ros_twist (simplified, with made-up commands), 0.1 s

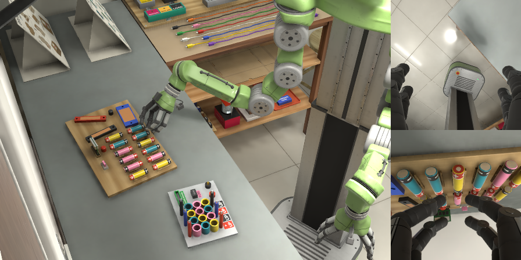R 430 -561 92, 68 -19 -71, 34 93 9, 26, tips 18 -21 147, 18 21 147, -18 21 147, -18 -21 147. L 491 273 160, 0 0 -100, 31 -95 0, 126, tips 18 74 147, 18 -74 147, -18 -74 147, -18 74 147. Base. Camera 1392 463 1415, -55 -46 -70, -63 78 -1

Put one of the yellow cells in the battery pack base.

right_twist: {linear: {x: 0.012, y: 0.014, z: -0.077}, angular: {x: 0.00, y: 0.00, z: 0.00}}
right_gripper: {position: 0.027}
right_thumb: {thumb_x: 0.000, thumb_y: 0.000, thumb_z: 0.000}
right_index: {index_x: 0.000, index_y: 0.000, index_z: 0.000}
right_middle: {middle_x: 0.000, middle_y: 0.000, middle_z: 0.000}
right_ring: {ring_x: 0.000, ring_y: 0.000, ring_z: 0.000}
left_twist: {linear: {x: 0.000, y: 0.000, z: 0.000}, angular: {x: 0.00, y: 0.00, z: 0.00}}
left_gripper: {position: 0.126}
left_thumb: {thumb_x: 0.000, thumb_y: 0.000, thumb_z: 0.000}
left_index: {index_x: 0.000, index_y: 0.000, index_z: 0.000}
left_middle: {middle_x: 0.000, middle_y: 0.000, middle_z: 0.000}
left_ring: {ring_x: 0.000, ring_y: 0.000, ring_z: 0.000}
cmd_vel: {linear: {x: 0.000, y: 0.000}, angular: {z: 0.00}}
